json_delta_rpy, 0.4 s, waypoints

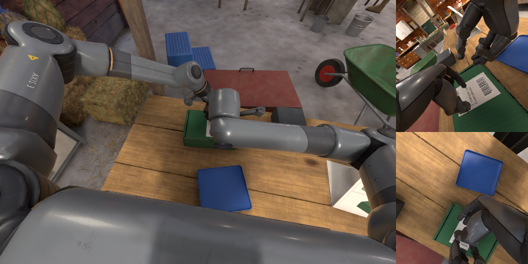R 448 -56 153, 77 -14 -62, -62 3 -78, 24, tips 17 27 123, 25 67 125, 6 67 125, -13 41 66. L 512 -3 107, -7 -1 -100, -8 100 0, 21, tips 14 -19 124, 26 -69 125, 6 -44 75, -13 -40 67. Base. Head 9 59. Camera 119 11 636, 51 8 -86, 15 -99 0

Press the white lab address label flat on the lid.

{"right": {"position": {"x": 18.1, "y": -76.5, "z": 18.0}, "rotation": {"roll": -3.7, "pitch": 1.1, "yaw": -16.8}, "grip": 0.26, "thumb": {"thumb_x": 0.2, "thumb_y": 0.4, "thumb_z": 0.0}, "index": {"index_x": 0.0, "index_y": 0.0, "index_z": -1.0}, "middle": {"middle_x": 0.0, "middle_y": 0.4, "middle_z": 0.0}, "ring": {"ring_x": -0.2, "ring_y": 0.0, "ring_z": 0.1}}, "left": {"position": {"x": -16.2, "y": -5.1, "z": -20.6}, "rotation": {"roll": 0.1, "pitch": 0.0, "yaw": -2.0}, "grip": 0.19, "thumb": {"thumb_x": 2.0, "thumb_y": -4.0, "thumb_z": 0.0}, "index": {"index_x": 0.1, "index_y": 0.3, "index_z": 0.1}, "middle": {"middle_x": 0.0, "middle_y": 0.6, "middle_z": -0.4}, "ring": {"ring_x": 0.0, "ring_y": -0.5, "ring_z": -0.3}}, "base": {"forward": -0.1, "left": 0.0, "turn_left": 0.0}}
